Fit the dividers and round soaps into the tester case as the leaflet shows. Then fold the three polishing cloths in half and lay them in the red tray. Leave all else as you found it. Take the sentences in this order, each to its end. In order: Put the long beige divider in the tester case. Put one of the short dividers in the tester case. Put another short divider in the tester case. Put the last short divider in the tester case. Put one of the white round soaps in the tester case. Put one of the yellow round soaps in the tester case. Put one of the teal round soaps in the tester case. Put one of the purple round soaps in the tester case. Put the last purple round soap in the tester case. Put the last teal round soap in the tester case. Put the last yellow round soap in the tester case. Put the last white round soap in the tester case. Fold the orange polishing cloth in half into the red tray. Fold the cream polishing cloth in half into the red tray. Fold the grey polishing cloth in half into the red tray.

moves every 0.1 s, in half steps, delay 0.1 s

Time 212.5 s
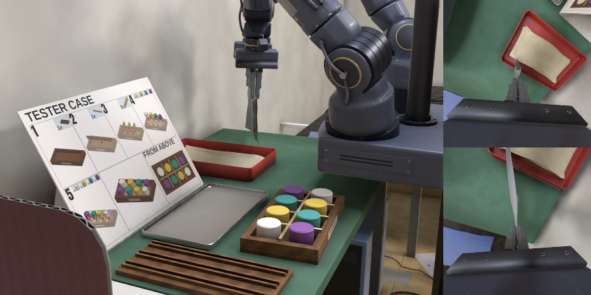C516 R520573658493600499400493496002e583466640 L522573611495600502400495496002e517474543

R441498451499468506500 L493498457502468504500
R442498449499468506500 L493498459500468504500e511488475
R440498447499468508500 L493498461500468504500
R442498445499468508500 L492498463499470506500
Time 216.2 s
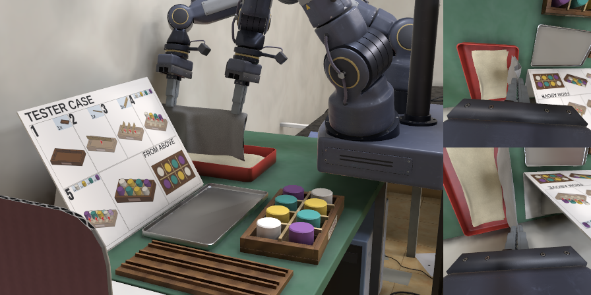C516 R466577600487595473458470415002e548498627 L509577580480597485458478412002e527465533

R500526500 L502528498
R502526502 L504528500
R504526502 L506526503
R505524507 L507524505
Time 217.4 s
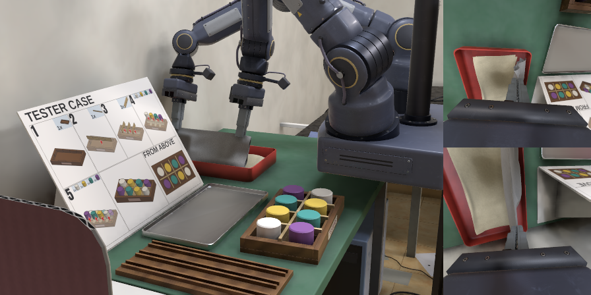C516 R468593606487595473458470415002e546503632 L511594585480597485458478412002e520473548

R515522528 L517524526
R515524528 L517526526
R513524526 L517524526
R513524526 L517524526
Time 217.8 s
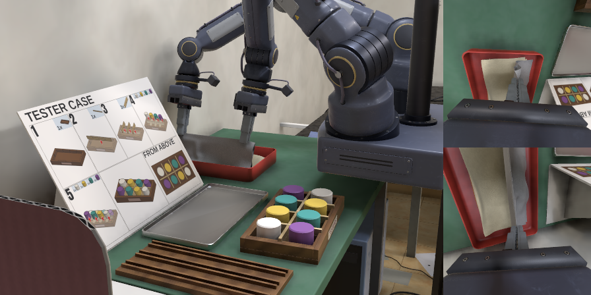C516 R471599612487595473458470415002e547504636 L514599591480597485458477412002e519478557

R513522526 L515524526
R513522528 L515524526
R513522526 L517524526
R513520524 L516522522
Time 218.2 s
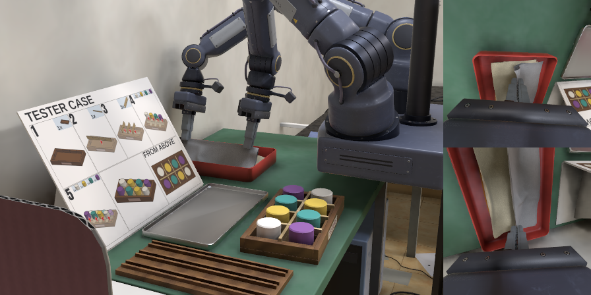C516 R474604618487595473458470415002e547506640 L517605597480597485458477412002e519482565

R512518520 L514518520
R510516519 L512518520
R508514517 L512516518
R507512513 L510512515
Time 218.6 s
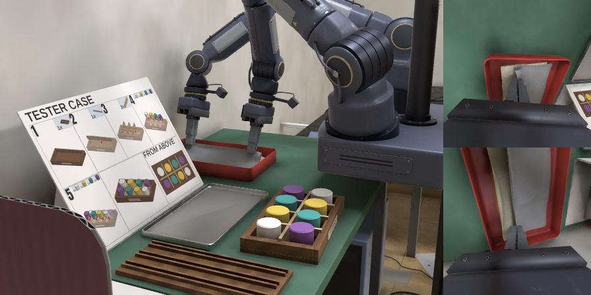C516 R476609622487595473458470415002e548507643 L519609601480597485458477412002e519486571

R507510511 L511510511
R505506509 L507506507
R504502504 L505504505
hold
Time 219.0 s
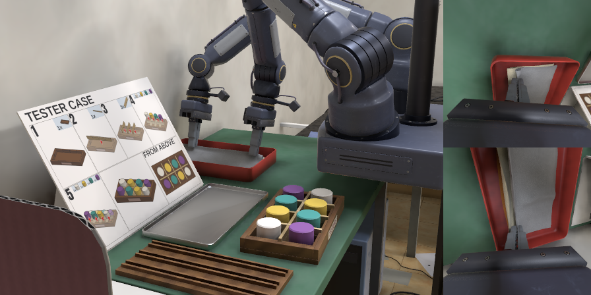C516 R478611625487595473458470415002e548508645 L520612604480597485458477412002e520488574

hold
L504498500
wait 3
R500496500500500502514 L504500500502500498514
hold
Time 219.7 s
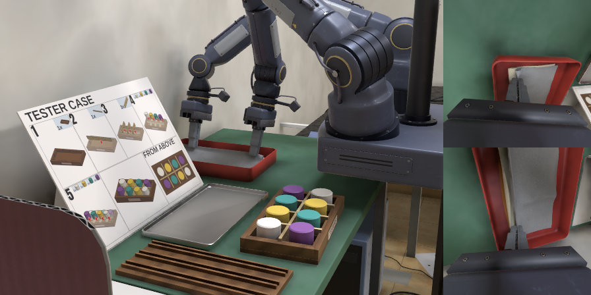C516 R478612625487595473458470415002e548508645 L521612604480597485458478412002e520488574

L502498498
hold
R500498498
hold
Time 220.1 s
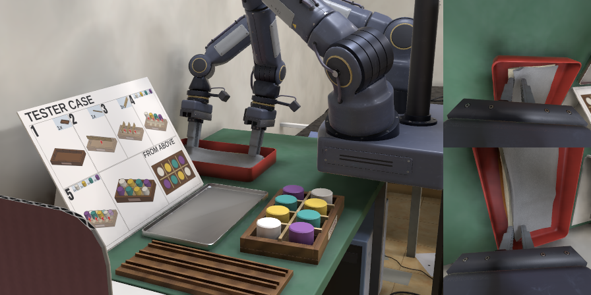C516 R478611625486595473458470415016e548508646 L521612604480597486458479412016e519488574

L502500500
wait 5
L502498500
L502498502
hold
hold
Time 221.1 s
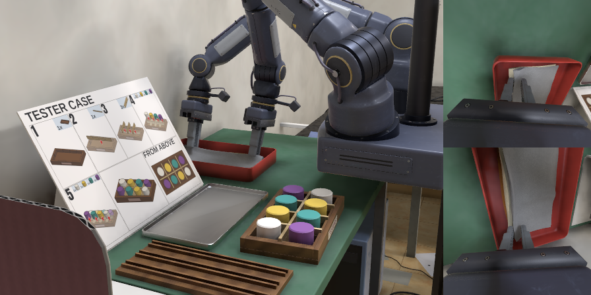C516 R478612625486595473458470415016e548508645 L521612605481597486457479412016e519488574

hold
R504496502 L502496500
R505492505 L504492504
R505488507 L505488507
R507486509 L507486509
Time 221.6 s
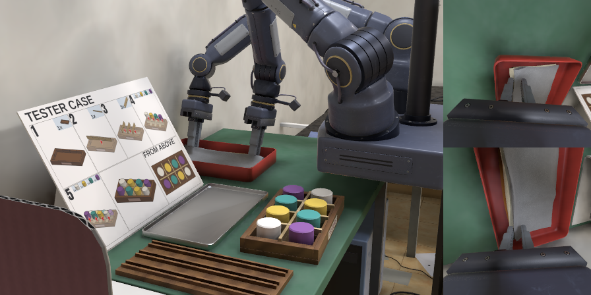C516 R478611626486595473458470415016e549508646 L521611605481597486457479412016e520488574

R507482509 L507482509
R507478509 L507480509
R507472511 L507474511e499494490
R509468511 L507466511e499490488
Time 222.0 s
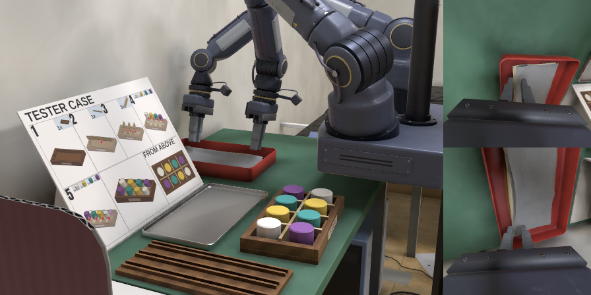C516 R479607628486595473458469415016e550505647 L522608607481597486457479412016e521486573

R509462511 L507462511e504486486
R509460511 L507462511e505486489
R507466509 L507466509
R505472507 L505472509
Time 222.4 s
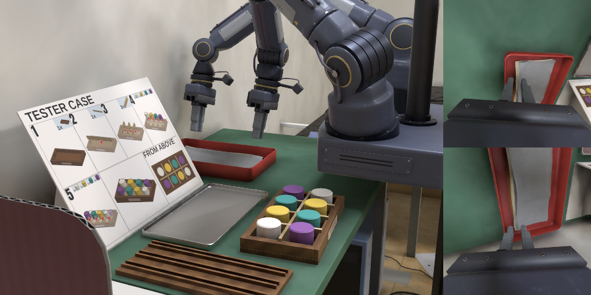C516 R480600631486595473458469415016e554500649 L524600610481597486457479412016e521483570

R504484504 L504484504
L502494500
hold
hold
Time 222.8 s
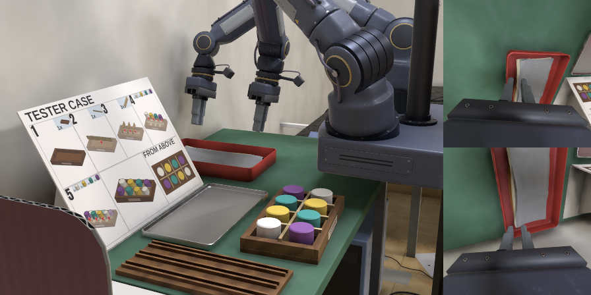C516 R481596632486595473458469415016e555498649 L524596611481597486457479412016e522481569

R505492505502500498504 L502494496500500500504
R512486514504500498513 L502490496500500498509
R519476524504502498500 L500486496
R526470535506502497526 L501484494502502498517
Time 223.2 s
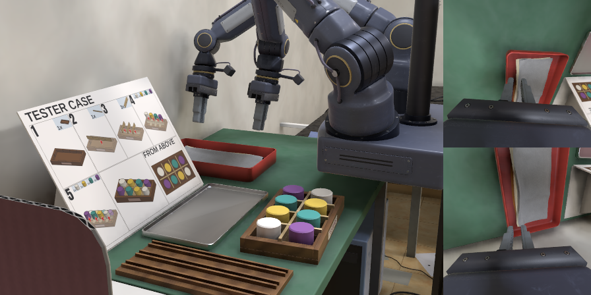C516 R483594634487596475457471414023e556496649 L524595611481597486457479412016e522481568

R533462544509502495500 L503482492502502496500
R541458549509502495515 L503476492503500494510
R546456554511504495500 L503472492505502495500
R552456554511504493512 L503470492505502495513
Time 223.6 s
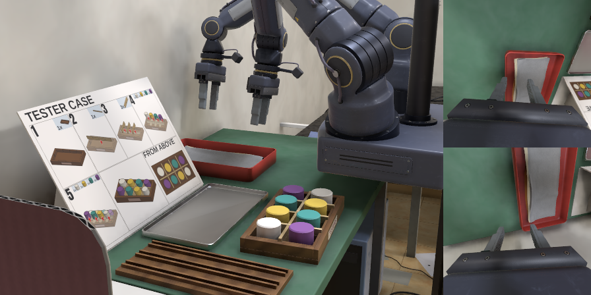C516 R490586644490598481455478413057e562489651 L524590610484598488456482412043e522478563

R559458547511502493500 L501466488505502495500
R566464538509502495509 L501464488505502493513
R575468531506502497500 L501460488505502493500
R580472524506502497509 L503460490505502493513
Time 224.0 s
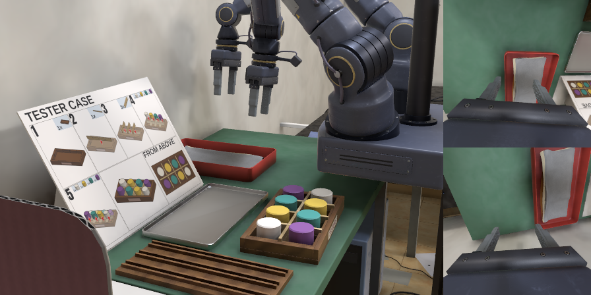C516 R503577654493599488452486413077e572479652 L524583608489599492454488412069e521474555

R584476520507500495500 L503462488505500493500
R584476518507500495508 L503462488505502493511
R584476518507502495500 L501464490503502492500
R586476518507502495508 L501468490503502494508
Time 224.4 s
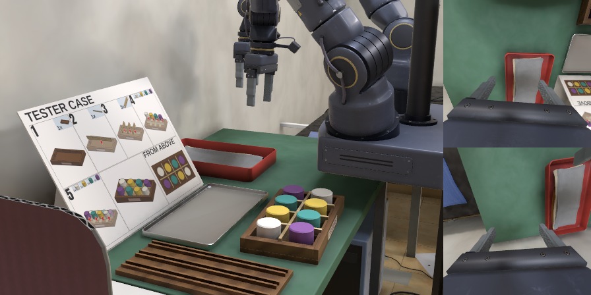C516 R522572659496600493451492413094e586470652 L525575605495600496452494413093e522470545

R582478518506502497500 L501472490505500495500
R579480517506502497506 L503474492505500495505e499496472
R567482514504500496500 L503478494502502496500e498500480
R553484510502500496500 L500484496502502498504
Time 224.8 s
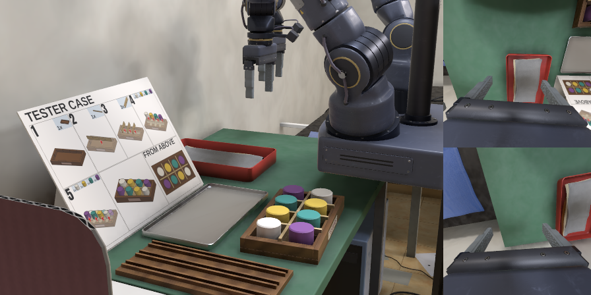C516 R539568663498600498450497413108e600463650 L525569604499600499451498413106e523469539

R541488509502500496500 L501486494500500498500
R528494505502500498500 L503488494500500498500
R516496502
hold
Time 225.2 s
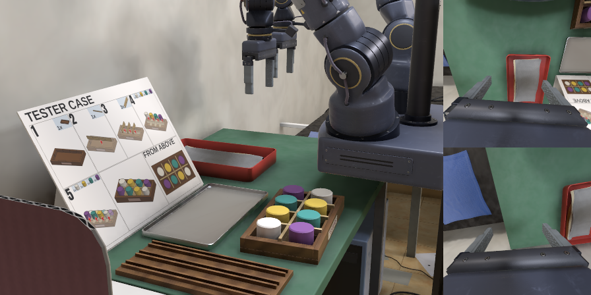C516 R547566665499600499450499413108e608461649 L525566603500600500450500413110e524468536

hold
hold
hold
hold
